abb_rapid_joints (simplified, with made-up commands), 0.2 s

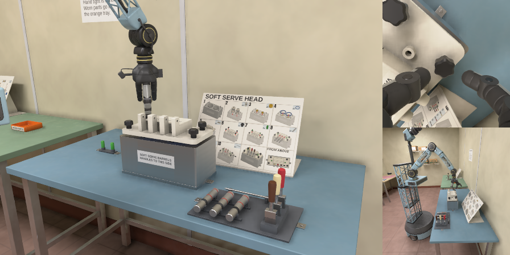R joints -19 41 -11 104 16 35 -57, 716 139 233, 3 4 -100, 57 82 5, 40, tips 0 -33 176, 30 125 157, 0 31 178, -30 125 157. Torso joints 607. Base. Camera 7 -876 486, 66 71 -26, 73 -68 -3
MoveAbsJ [-19.3,40.9,-10.7,103.9,15.9,34.5,-57.1], v10, fine, tool0;
g_MoveTo 39.7;
Set_thumb [0.0,-32.5,175.7];
Set_index [30.3,124.6,156.8];
Set_middle [0.0,30.5,178.3];
Set_ring [-30.3,124.7,156.7];
Set_torso [606.5];
Set_base [0.0,0.0,0.0];

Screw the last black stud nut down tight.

MoveAbsJ [-17.8,42.2,-9.2,104.8,17.3,31.5,-60.2], v150, fine, tool0;
g_MoveTo 40.0;
Set_thumb [0.0,-32.9,175.8];
Set_index [30.3,123.9,156.7];
Set_middle [0.0,30.0,178.1];
Set_ring [-30.3,125.5,157.0];
Set_base [-0.1,0.0,0.0];
